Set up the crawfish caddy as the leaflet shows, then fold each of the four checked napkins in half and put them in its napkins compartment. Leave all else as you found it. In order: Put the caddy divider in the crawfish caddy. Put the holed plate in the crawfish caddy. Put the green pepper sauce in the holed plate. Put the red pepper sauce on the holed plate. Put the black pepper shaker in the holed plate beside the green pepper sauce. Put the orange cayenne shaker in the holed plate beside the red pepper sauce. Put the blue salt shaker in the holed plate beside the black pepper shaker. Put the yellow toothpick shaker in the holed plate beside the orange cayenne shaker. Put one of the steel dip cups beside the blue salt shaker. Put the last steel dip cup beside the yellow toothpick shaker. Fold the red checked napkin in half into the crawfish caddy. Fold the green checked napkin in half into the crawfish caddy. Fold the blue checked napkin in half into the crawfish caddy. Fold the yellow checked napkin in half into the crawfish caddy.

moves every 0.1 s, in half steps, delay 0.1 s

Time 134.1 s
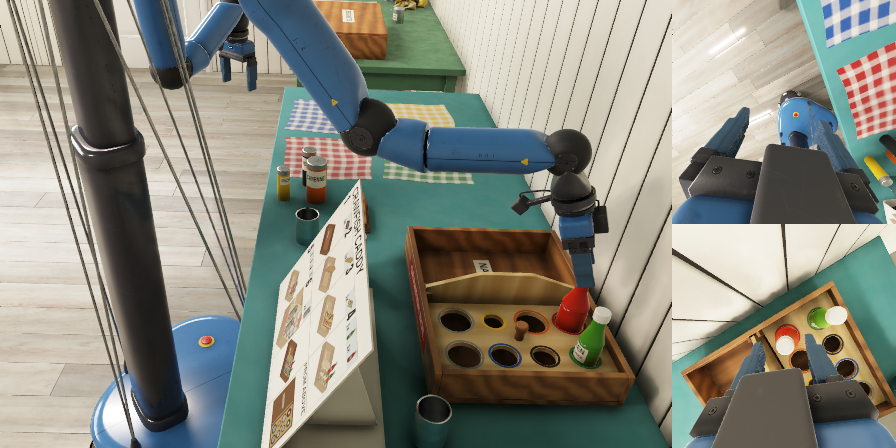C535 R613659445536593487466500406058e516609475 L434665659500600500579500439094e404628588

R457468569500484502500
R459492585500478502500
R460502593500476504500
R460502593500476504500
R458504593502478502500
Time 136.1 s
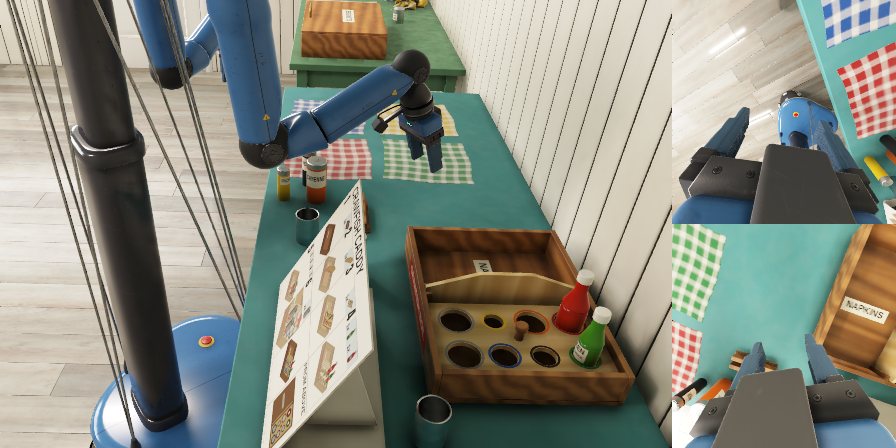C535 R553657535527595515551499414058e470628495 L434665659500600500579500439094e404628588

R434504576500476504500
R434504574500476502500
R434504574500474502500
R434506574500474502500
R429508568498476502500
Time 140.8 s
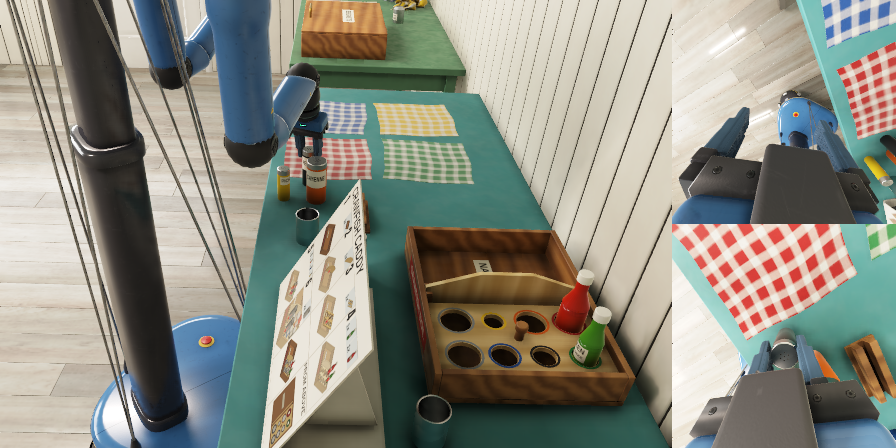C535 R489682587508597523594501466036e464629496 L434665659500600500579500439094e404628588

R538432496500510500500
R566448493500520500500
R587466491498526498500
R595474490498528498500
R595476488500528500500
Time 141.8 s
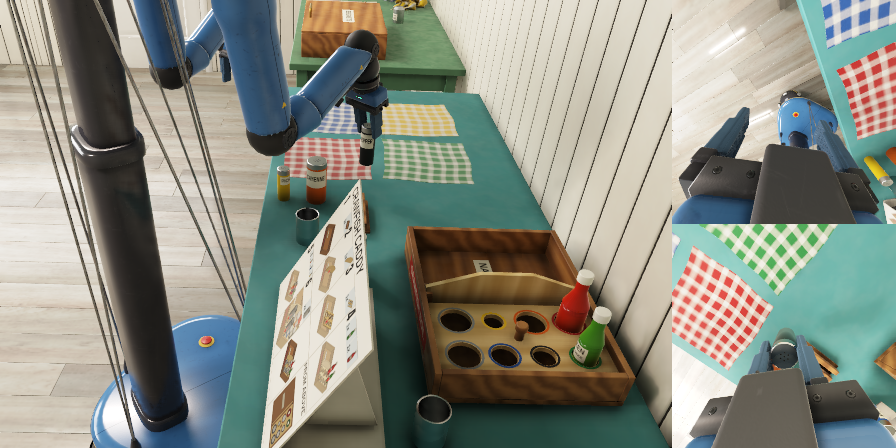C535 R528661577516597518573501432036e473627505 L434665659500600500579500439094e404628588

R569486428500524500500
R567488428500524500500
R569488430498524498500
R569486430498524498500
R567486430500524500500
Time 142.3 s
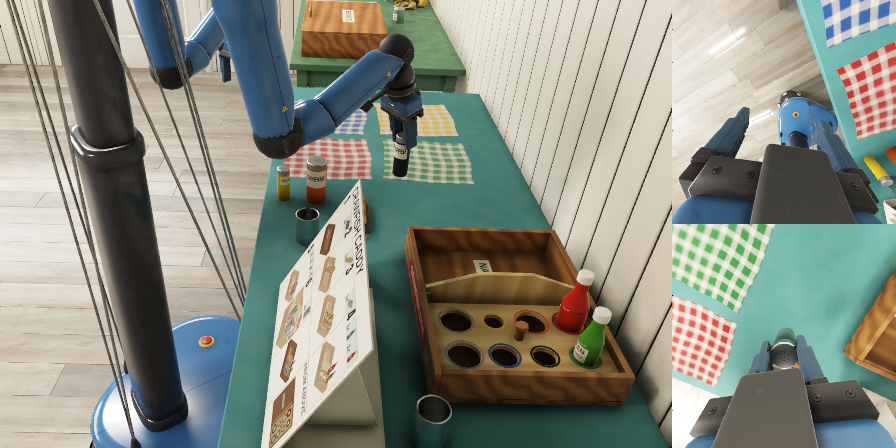C535 R548658557520597514555501417036e476627503 L434665659500600500579500439094e404628588

R567488430500522500500
R569486430498522498500
R569486428498524498500
R567486428500524500500
R563488427500524500500
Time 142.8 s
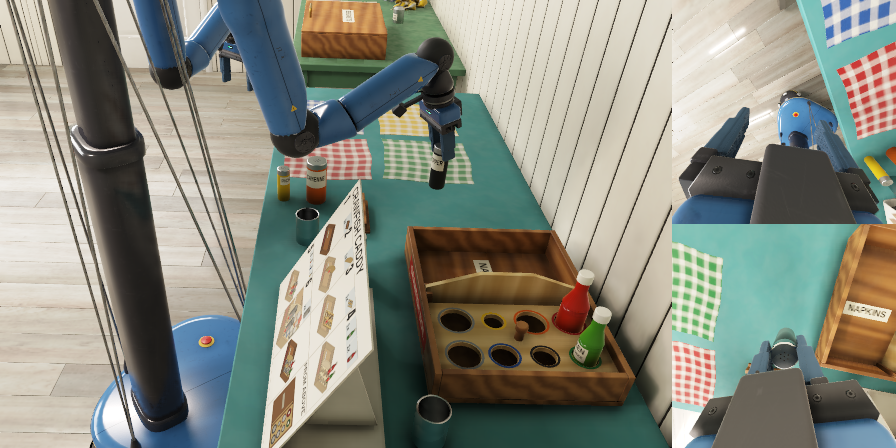C535 R567654538523597509535500406036e485625502 L434665659500600500579500439094e404628588

R558490423500524498500
R547492416500522498500
R537492410500520500500
R530494406498520500500
R528496406498518500500
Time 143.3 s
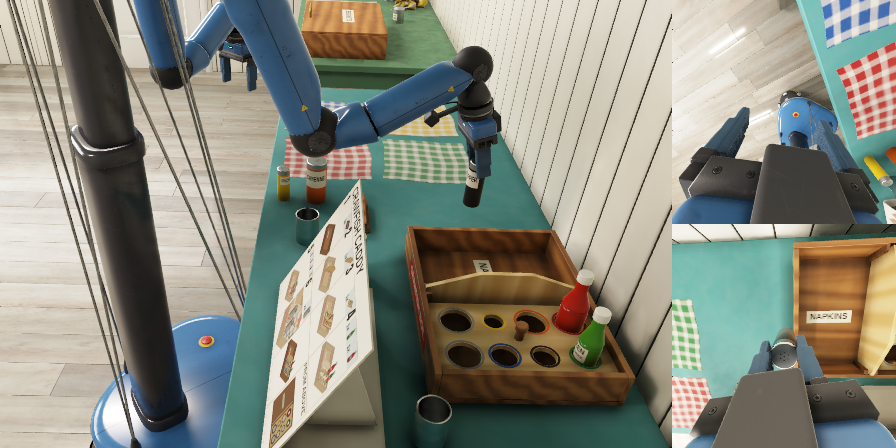C535 R581652515524597505514501401036e494623498 L434665659500600500579500439094e404628588

R526498407500518500500
R526498405500520498500
R526496405498520498500
R526496405498518500500
R524496405500518500500
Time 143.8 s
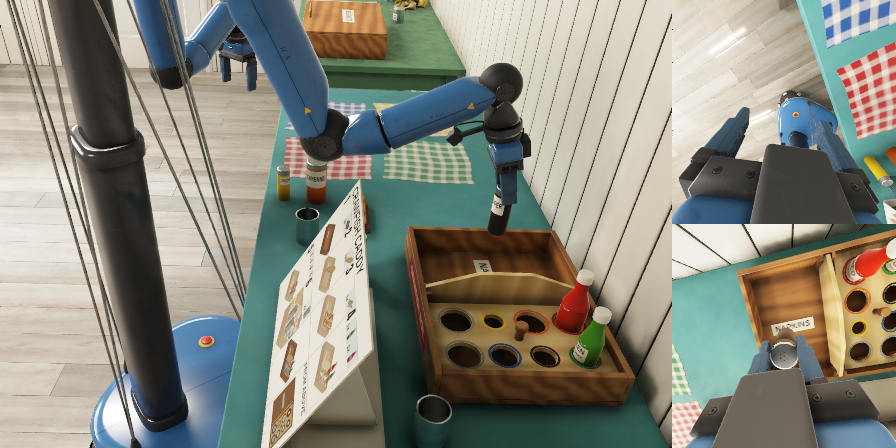C535 R589651488525597500496501400036e499621490 L434665659500600500579500439094e404628588

R524496405500520500500
R522498405498518500500
R518498404498516500500
R512500404500514498500
R508502403500512498500
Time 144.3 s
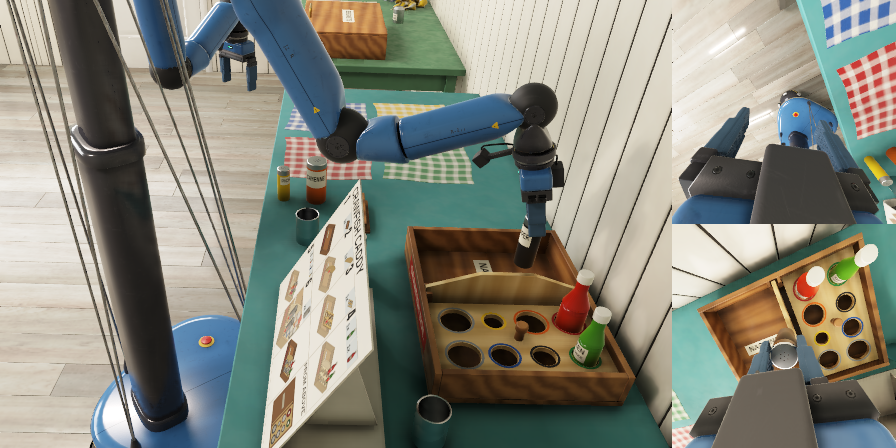C535 R595651461524597495479500402036e507616481 L434665659500600500579500439094e404628588

R505504401500512500500
R506502403500512500500
R504504403498512500500
R504512407498512500500
R505540431500508500500
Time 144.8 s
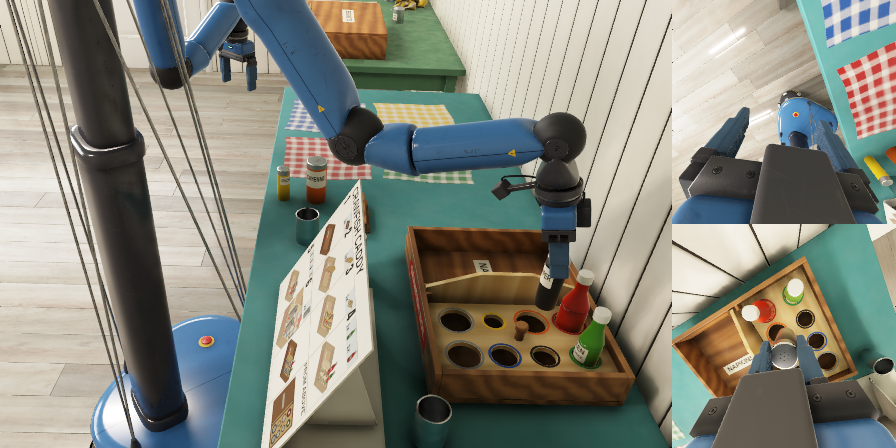C535 R597652433523597493467501406036e512611469 L434665659500600500579500439094e404628588

R504566459500504498500
R500566484498502498500
R500550496
R498526502
hold
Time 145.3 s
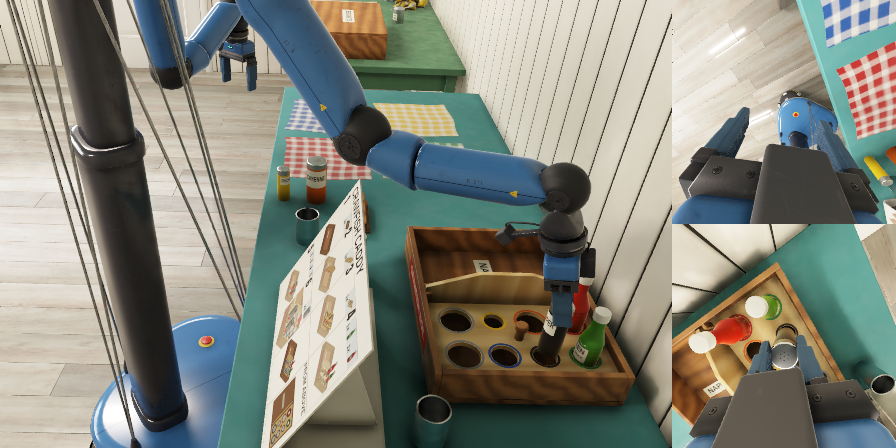C535 R598667422523597491463500407036e513608465 L434665659500600500579500439094e404628588

R500500502
hold
hold
hold
R498500500
R498504498502502500500
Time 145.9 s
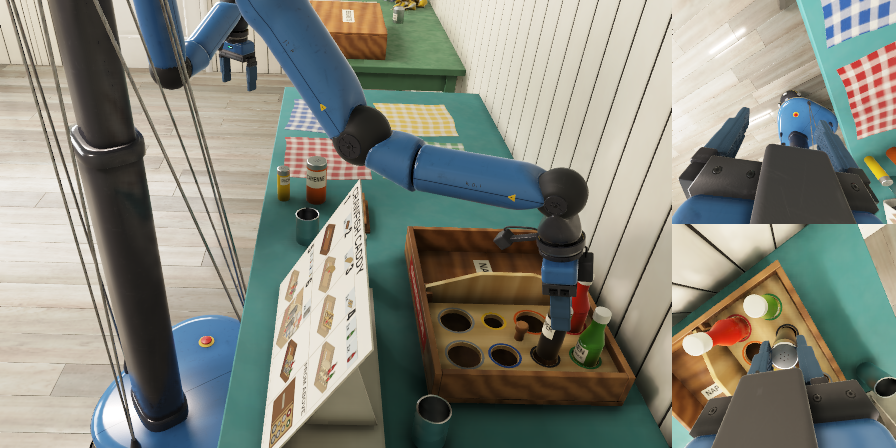C535 R598668423523597491463500407036e513608465 L434665659500600500579500439094e404628588

R498508498
R498508498
R500510500
R500510500
R500508500
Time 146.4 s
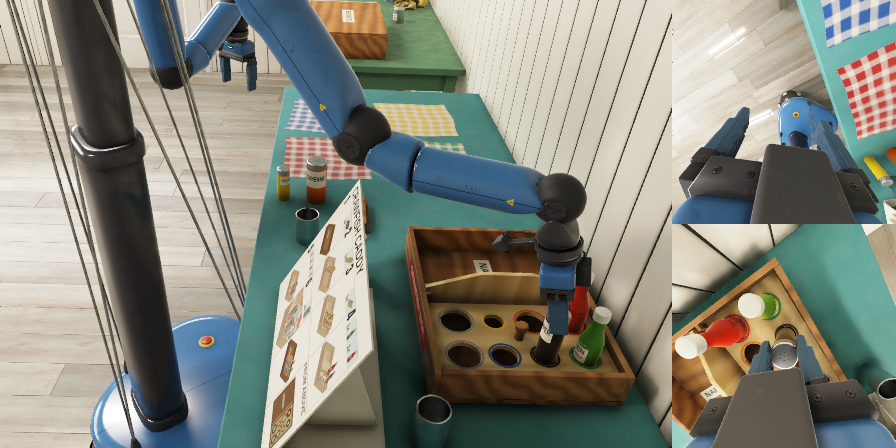C535 R597670422523597492462501407036e513608465 L434665659500600500579500439094e404628588

R500510500
R500510500
R500508500
R498508500
R498510500
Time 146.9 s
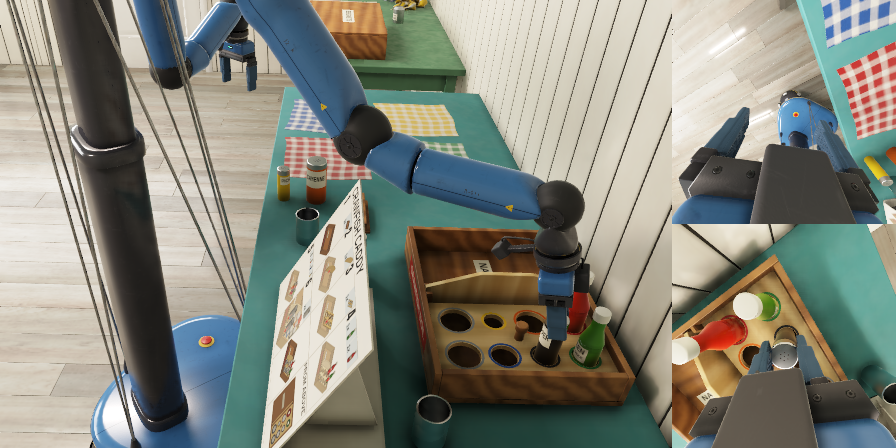C535 R597673422523597492462501407036e514608464 L434665659500600500579500439094e404628588

R498510500
R500508500
R500510500
R500510500
R500510500
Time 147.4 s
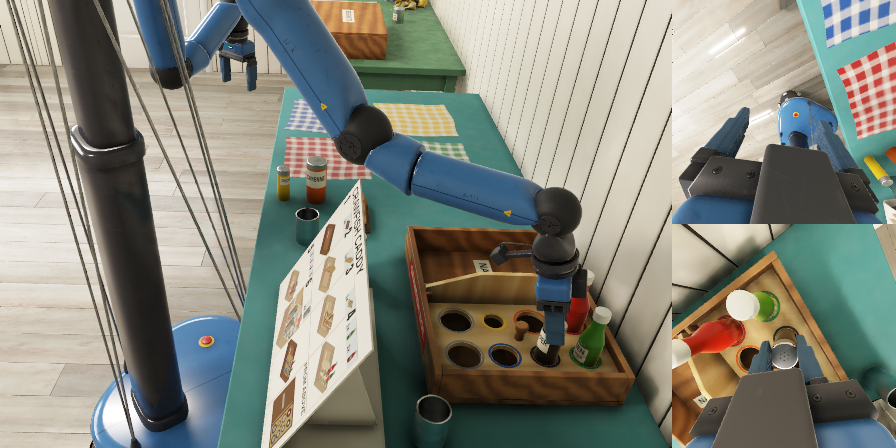C535 R597676422523597492462501407036e514608464 L434665659500600500579500439094e404628588

R500508500
R498510500
R498510500
R500508500
R500508500
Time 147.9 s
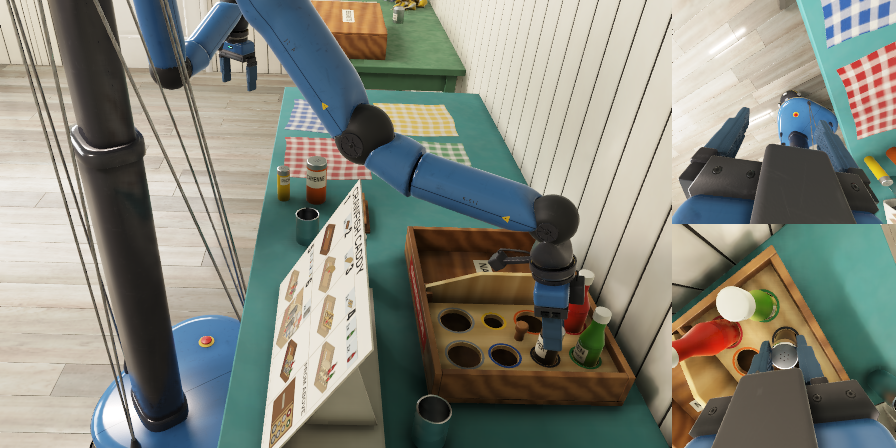C535 R597679422523597492462501407036e514607464 L434665659500600500579500439094e404628588

R500510502
R498514502
R500500500
hold
hold
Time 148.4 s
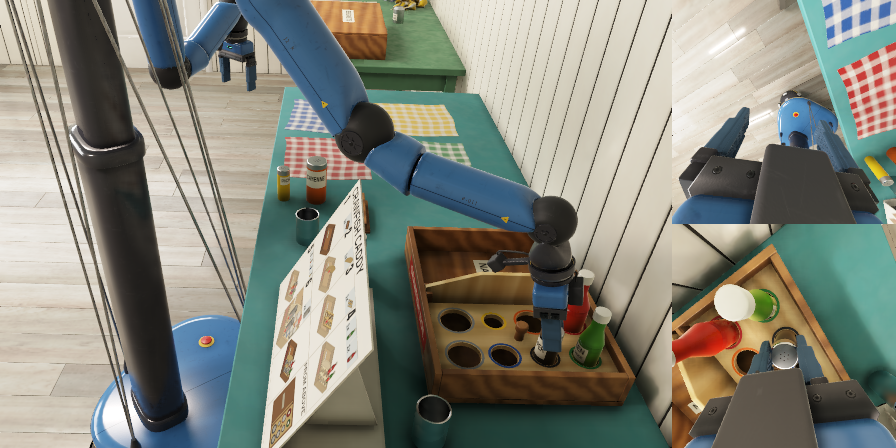C535 R597680423523597491462501407036e514607464 L433665659500600500579500439094e404628588

hold
hold
hold
R498500500500500502518
hold
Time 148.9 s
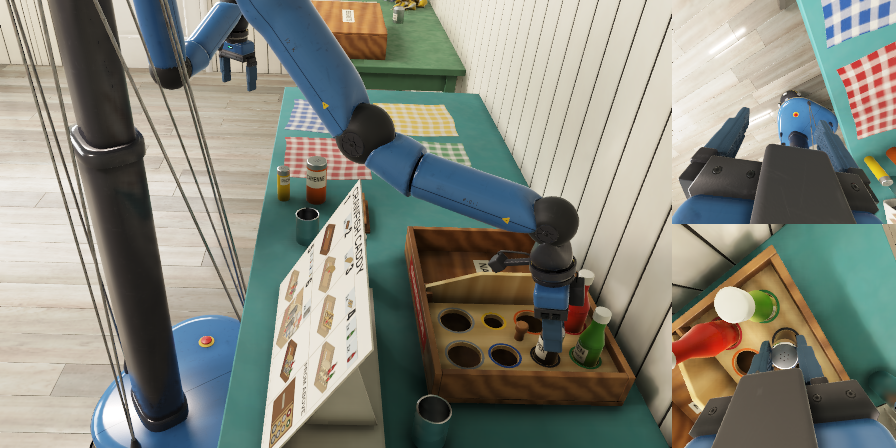C535 R597680422523597492462501407036e514607464 L434665659500600500579500439094e404628588

hold
hold
hold
hold
hold
hold
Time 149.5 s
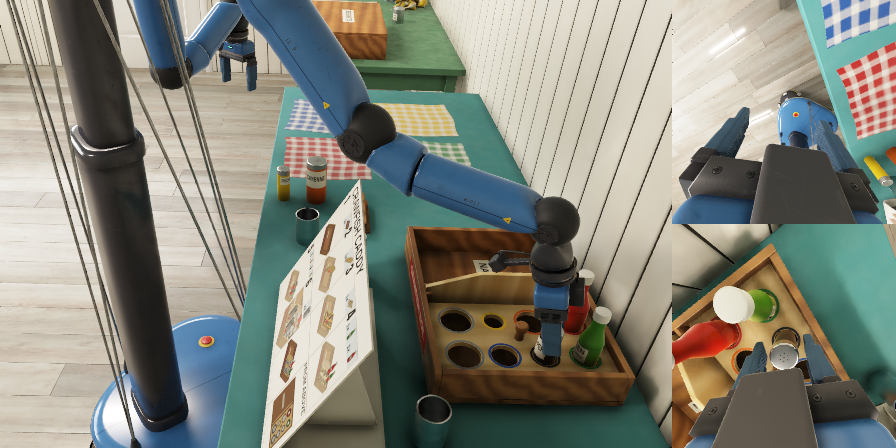C535 R597680422522597492462501407054e515607464 L434665659500600500579500439094e404628588

R496478502500500498521
R489454507
R480436522500498500500
R478428541500496500500
R479450569500490500500
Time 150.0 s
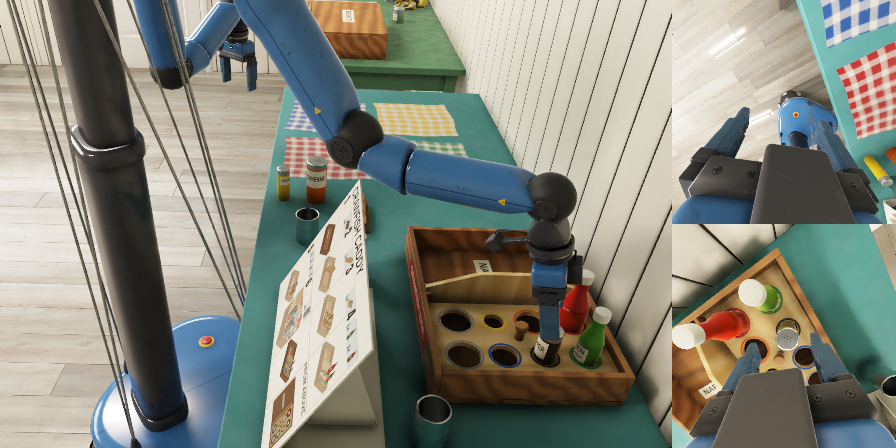C535 R595668426524597492463501407075e510611466 L434665659500600500579500439094e404628588

R482478592500486502500
R483490600500484502500
R483492602500484500500
R481494603500484500500
R481494601500484502500
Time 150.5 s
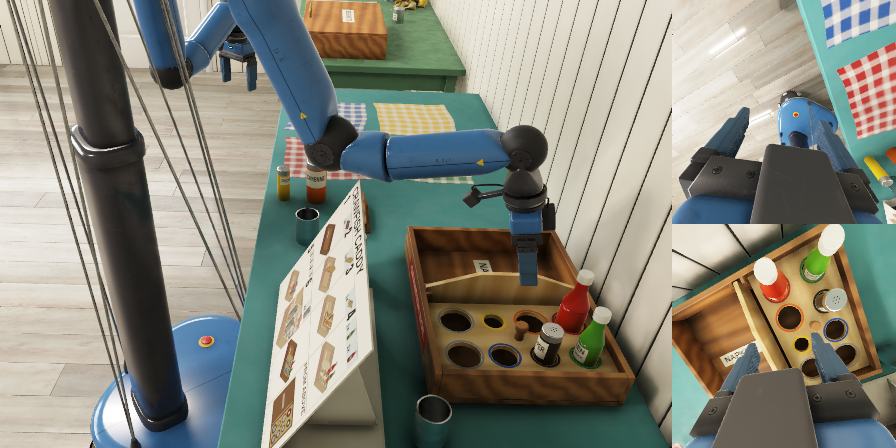C535 R589662452524597494476500403075e501619478 L434665659500600500579500439094e404628588

R476494599500482502500
R473494600500480500500
R466496598500478500500
R460500597500478500500
R456502593500476502500
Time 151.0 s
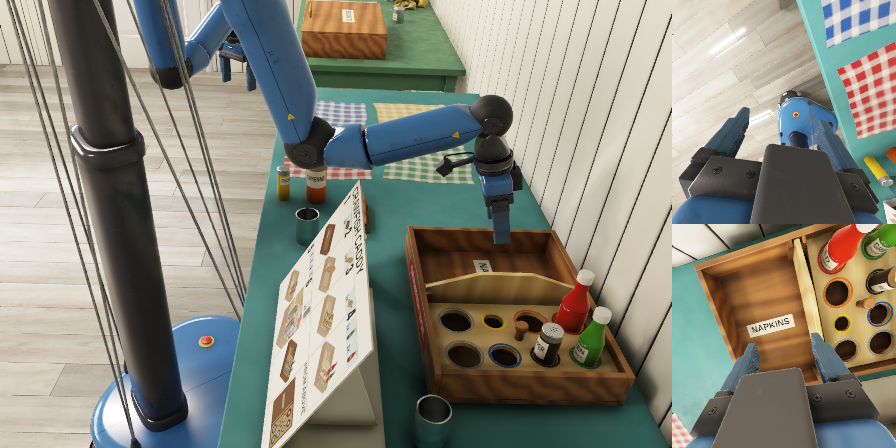C535 R582661479525597498495499400075e491624488 L434665659500600500579500439094e404628588

R456500593502476502500
R458500593502476500500
R456502591500476500500
R451502590500476500500
R447502588502476502500
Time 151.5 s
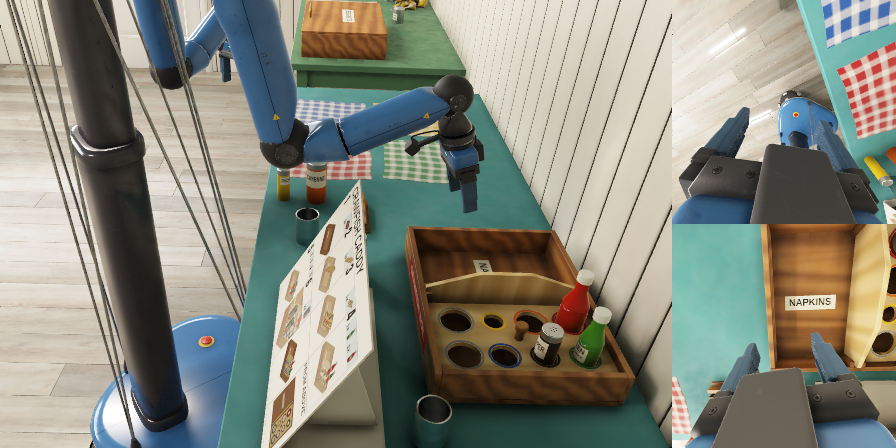C535 R569661505524597503518499402075e480627493 L434665659500600500579500439094e404628588

R436504579502474502500
R425506568502472500500
R418506563502472500500
R416508559500472500500
R416508557500472502500
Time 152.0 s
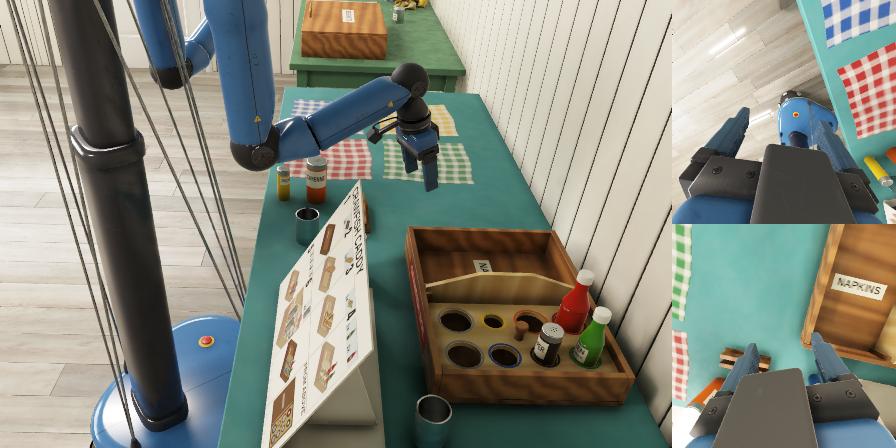C535 R549662526523597510542499409075e466629493 L434665659500600500579500439094e404628588

R416508557502472502500
R416508557502472500500
R416508559500470500500
R416508559500470502500
R416508557502472502500
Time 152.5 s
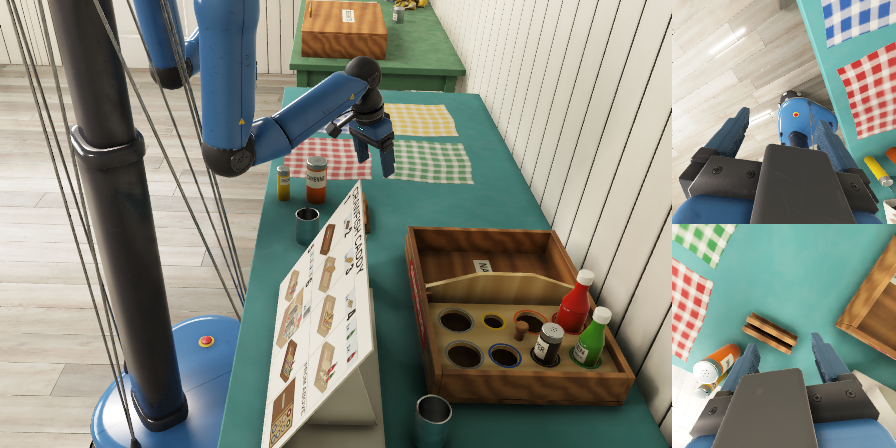C535 R526665542519597515565499424075e455628486 L434665659500600500579500439094e404628588

R414508558502472502500
R414508560500472502500
R414508560500472502500
R418508557502474502500
R432506546502478502500
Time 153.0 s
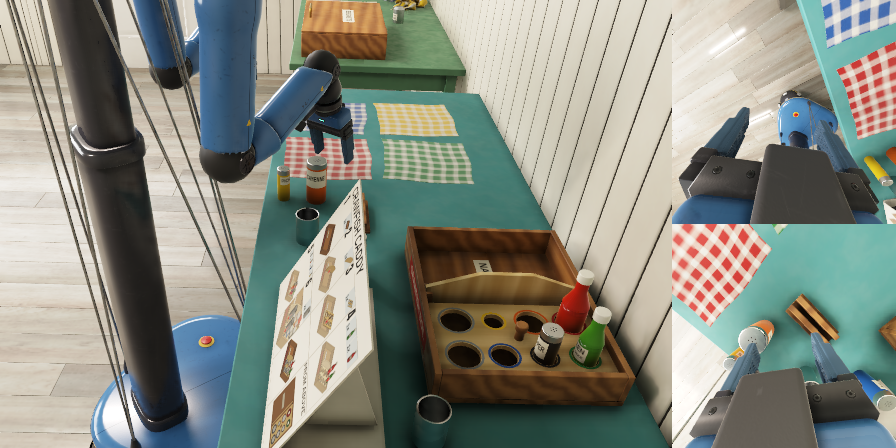C535 R502667558514597519583499444075e455628479 L434665659500600500579500439094e404628588

R451504533502484502500
R476502517500492502500
hold
R500500502
hold
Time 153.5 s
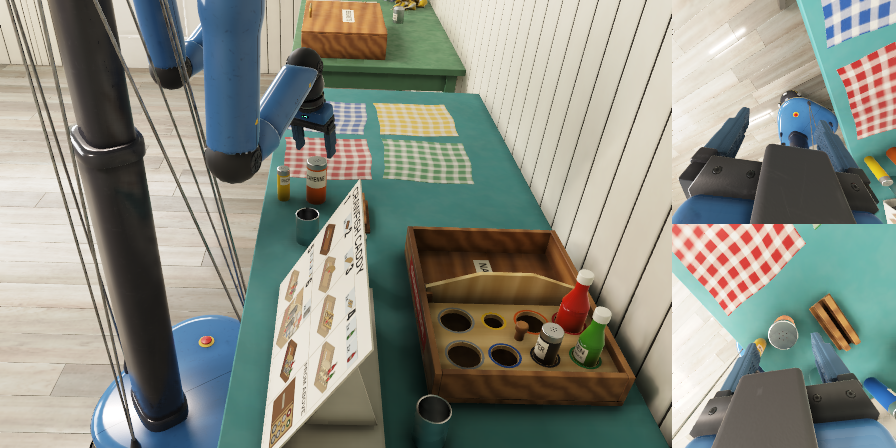C535 R493668564512597521588500453075e458628479 L434665659500600500579500439094e404628588

hold
hold
R500508502
R500518504
R503526506502498500500
R503534508
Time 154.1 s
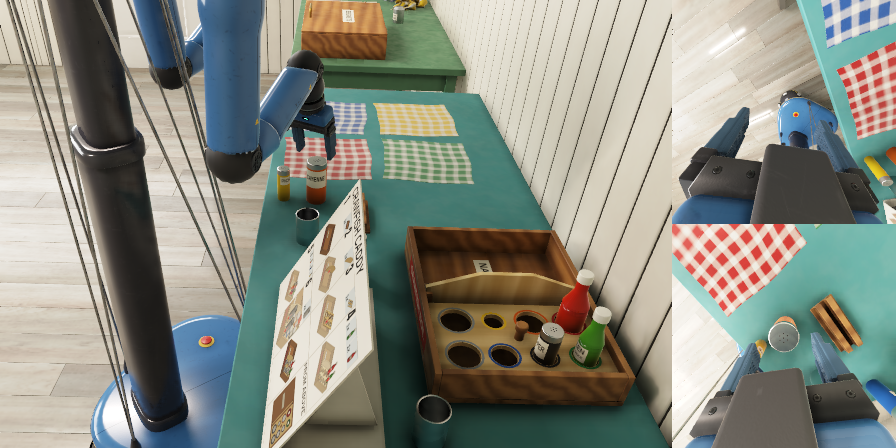C535 R493670565511597521588500453075e458628480 L434665659500600500579500439094e404628588

R503536506
R503534506
R503528506
R503520506
R500510502
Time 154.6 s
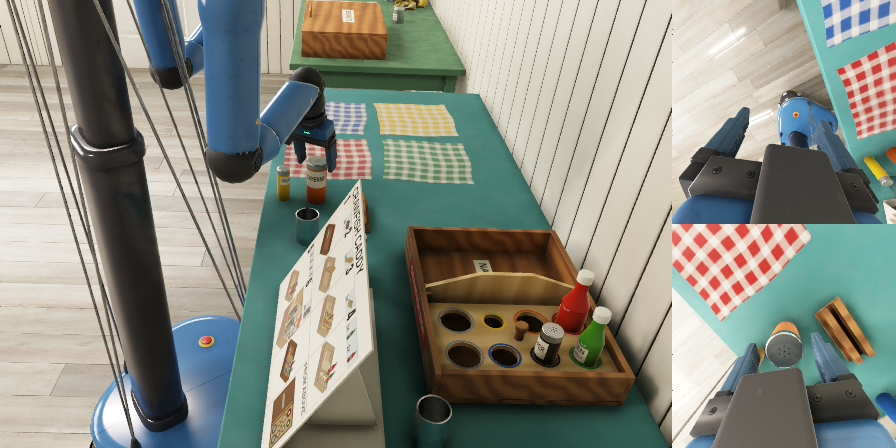C535 R494679567511597522588500453075e458628480 L434665659500600500579500439094e404628588

R500502500
hold
hold
R500500500500500500460
R500500500500500500460
R500500500500500500460
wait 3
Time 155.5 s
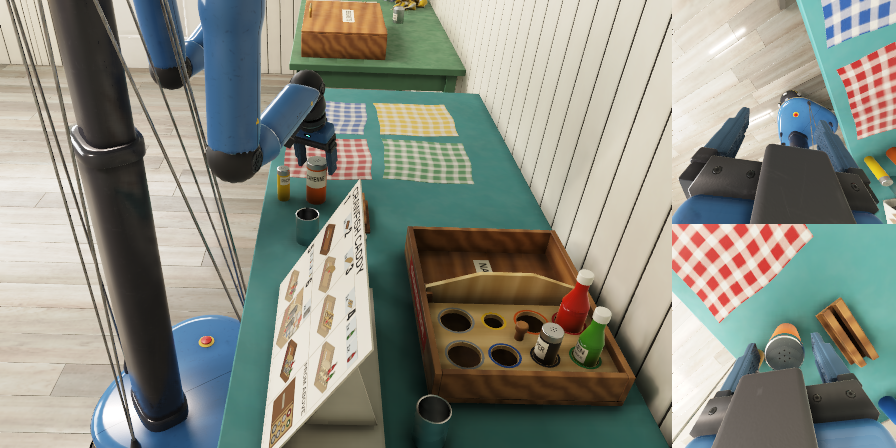C535 R494680567511597522588500453075e458628480 L434665659500600500579500439094e404628588

hold
R500498500500500500460
R500498500500500500460
R500498500500500500490
R500498500500500500490
R500500500500500500490
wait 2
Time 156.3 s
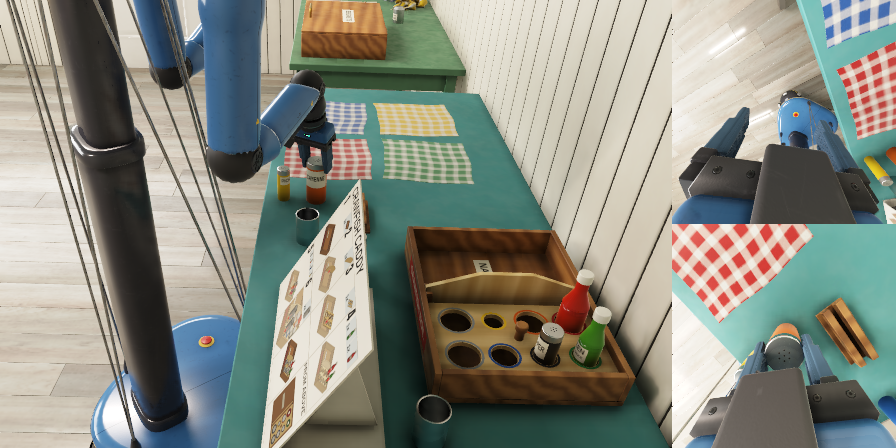C535 R494680567511597522588500453050e458628480 L434665659500600500579500439094e404628588

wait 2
R500478500
R502454500
R512432501500502498500
R526422501500506500500
R556440500500516500500
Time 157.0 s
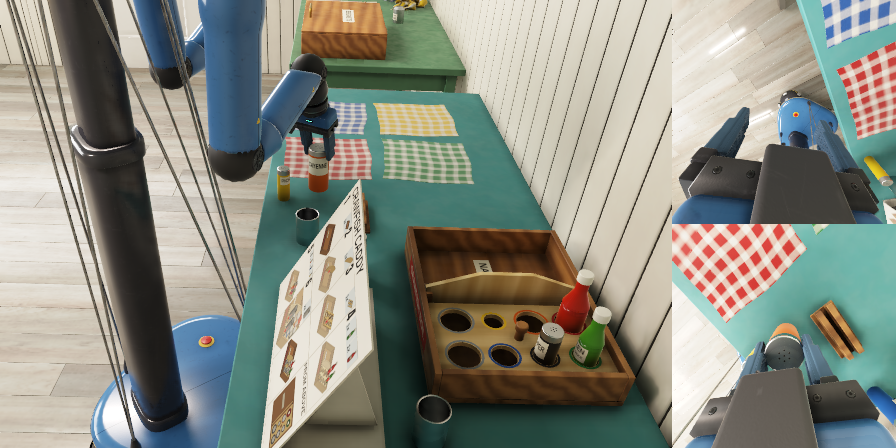C535 R496669567512597522588500452050e458628482 L434665659500600500579500439094e404628588

R583464501500524500500
R595476502500526500500
R599478499500528498500
R598480497500528498500
R595480490500526500500
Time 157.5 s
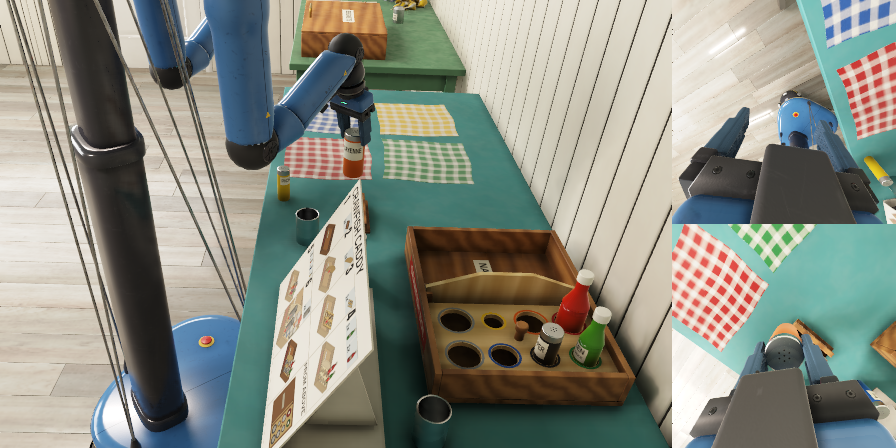C535 R520660567516597519575500433050e464629494 L434665659500600500579500439094e404628588

R589480470500526500500
R581482453500526498500
R576486441500524498500
R573486434500524498500
R571486432500524500500
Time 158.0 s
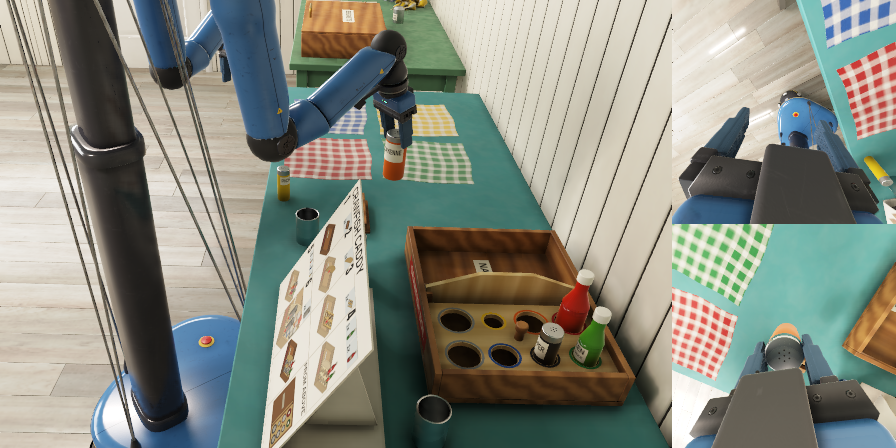C535 R543655556520597515556501417050e473628500 L434665659500600500579500439094e404628588

R569488432498522500500
R571488432498522498500
R571486432500522498500
R571486432500522500500
R569486432500524500500
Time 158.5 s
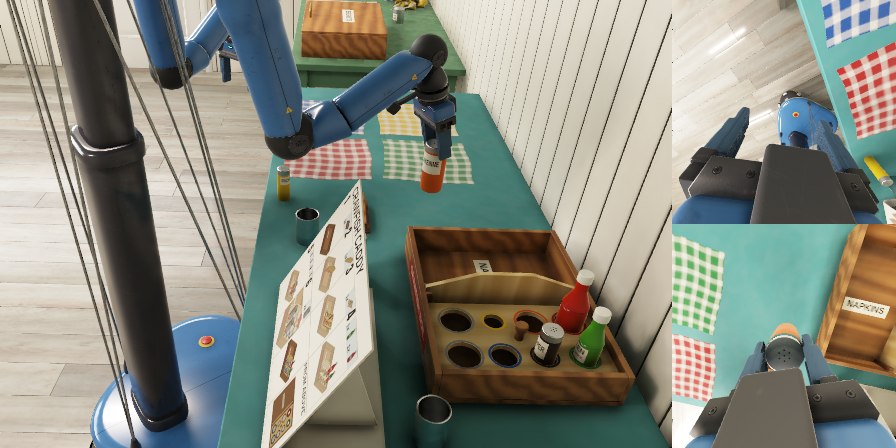C535 R563652536523597510537501407050e481626501 L434665659500600500579500439094e404628588

R569486432500524500500
R567486430500522498500
R558488423498522498500
R547492416498520500500
R535494410500520500500
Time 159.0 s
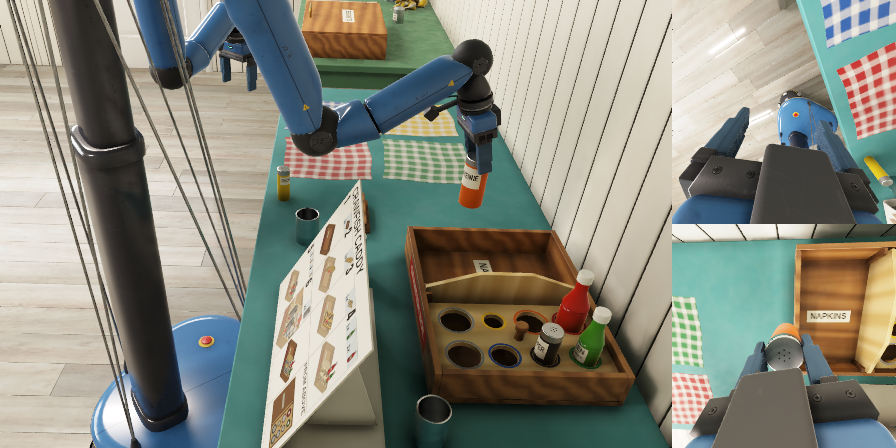C535 R581649516524597504516500401050e494623499 L434665659500600500579500439094e404628588

R526494407500518498500
R524496405500518498500
R524496405500518500500
R526496405500518500500
R526496405498518500500
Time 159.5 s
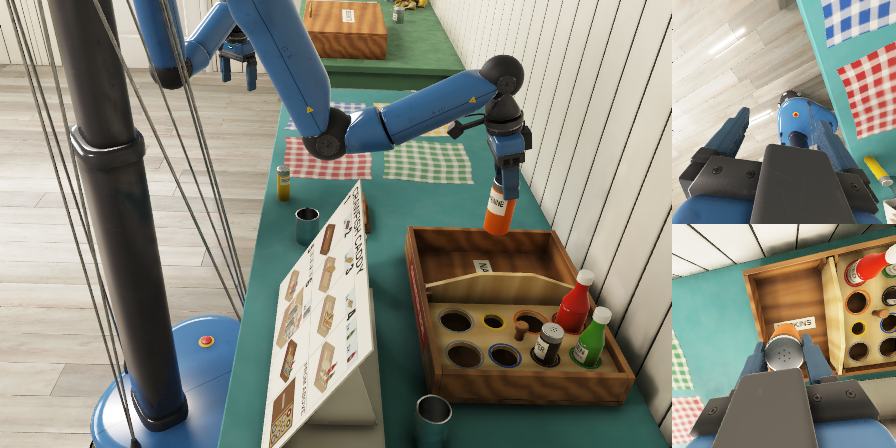C535 R589648489525597501498501400050e500621491 L434665659500600500579500439094e404628588

R524496405498518500500
R520498403500518500500
R516502404500518500500
R514504404498518500500
R512506402498518500500
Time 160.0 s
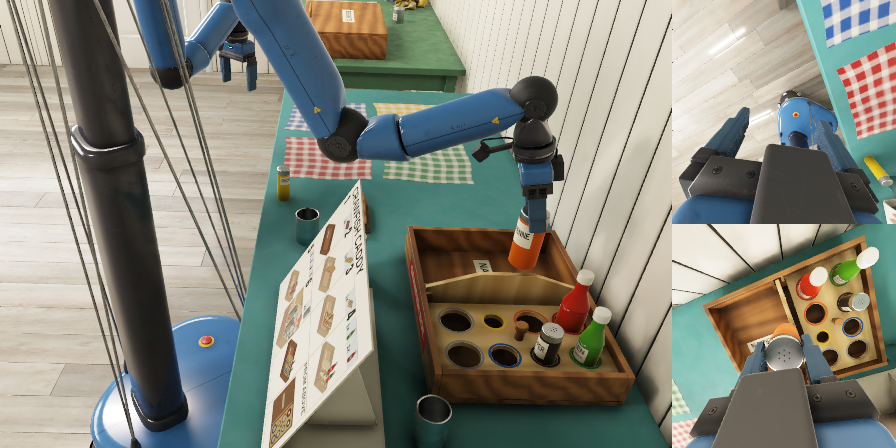C535 R595648462524597496481501402050e506617482 L434665659500600500579500439094e404628588

R510512408500518498500
R507542433500512498500
R506568459500506500500
R502566484
R500550498
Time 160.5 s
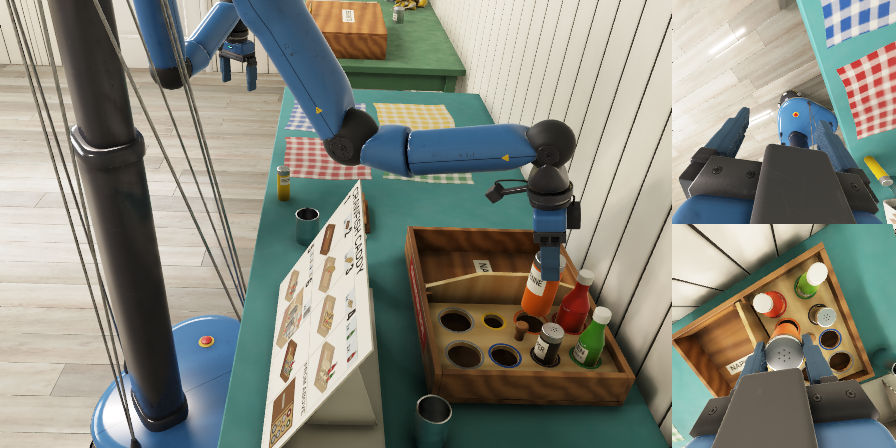C535 R597660443523597494470501405050e509614474 L434665659500600500579500439094e404628588

R498528502
hold
R498498502
hold
hold
hold
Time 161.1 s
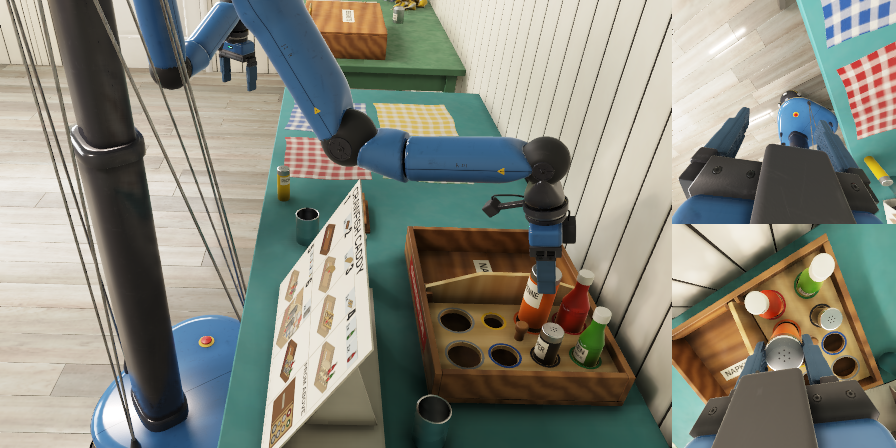C535 R597665443523597494470501405050e509614475 L434665659500600500579500439094e404628588

R500504500498502500500
R500508500
R498508500
R498508500
R500510500
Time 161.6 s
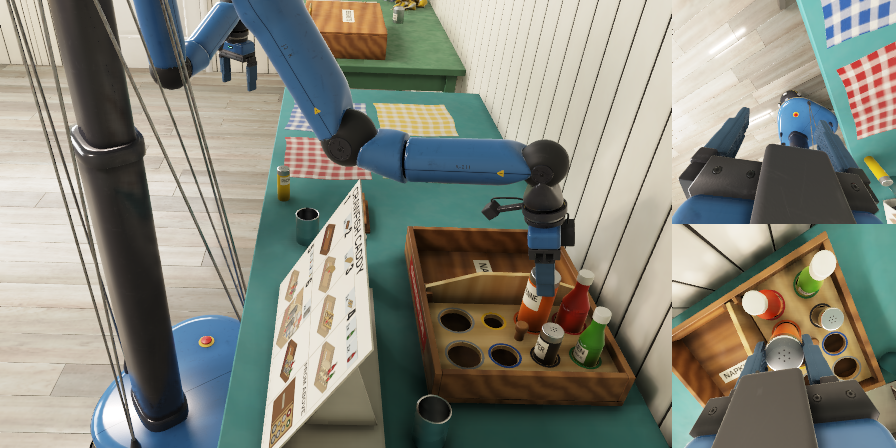C535 R597667443523597493469500405050e508614475 L434665659500600500579500439094e404628588

R500510500
R500508500
R500508500
R500508500
R500508500
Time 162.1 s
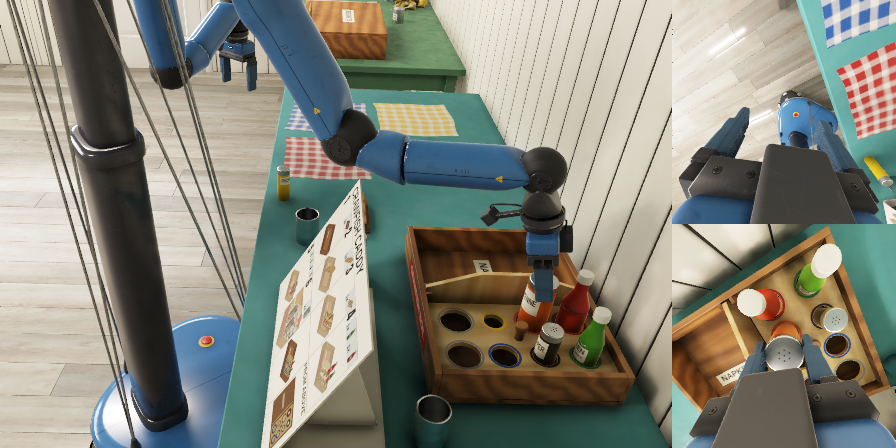C535 R597670443523597493469500405050e508614475 L434665659500600500579500439094e404628588

R498508500
R500508500
R500510500
R500508500
R498508500
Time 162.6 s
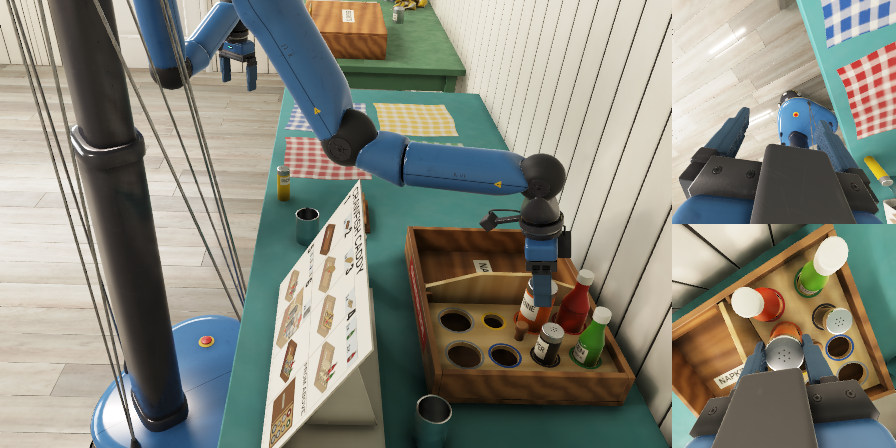C535 R597673443523597493469500405050e508614475 L434665659500600500579500439094e404628588

R500508500
R500510500
R500508500
R498508500
R500508500
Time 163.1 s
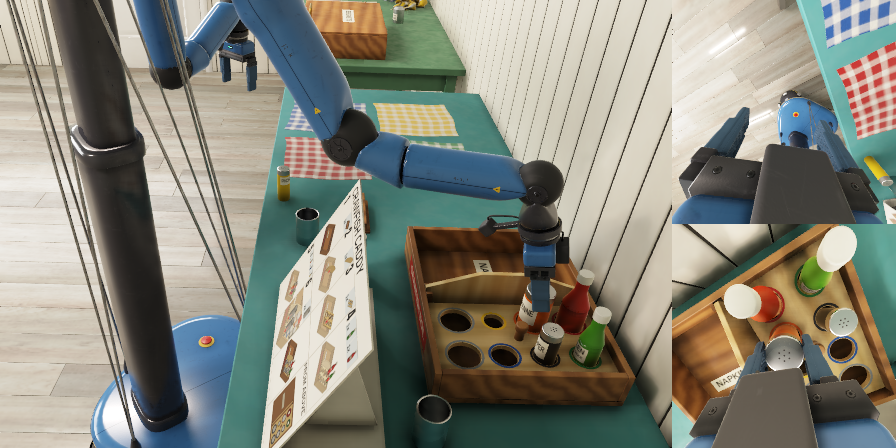C535 R597676443523597493469500405050e509614475 L434665659500600500579500439094e404628588

R500510500
R500508500
R498512500
R500500500
hold
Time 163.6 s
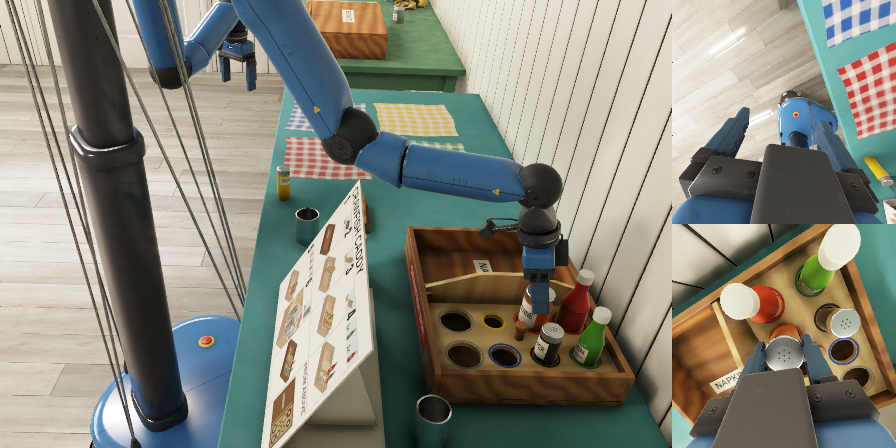C535 R597677443524597493469500405050e509614475 L433665659500600500579500439094e404628588

hold
hold
hold
R498500500
R498500500500500500514
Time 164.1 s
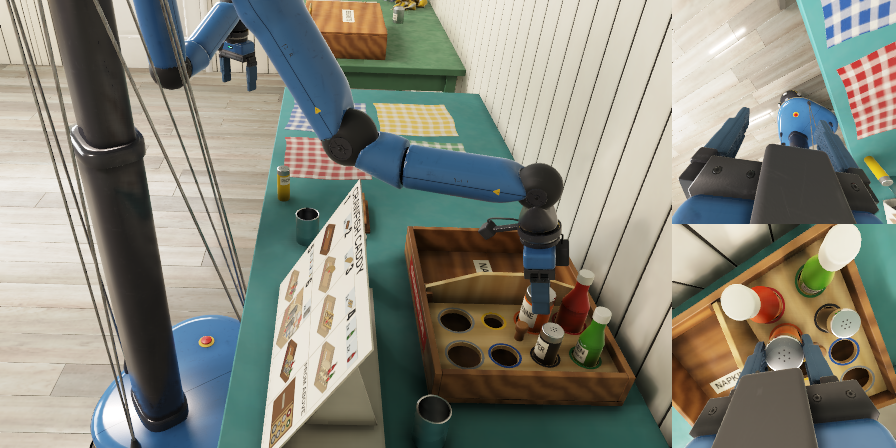C535 R598677443524597493469500405050e509614475 L434665659500600500579500439094e404628588

R498500500
hold
hold
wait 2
R500496500 L500496500
R500484500e502482500 L500482500e500482500
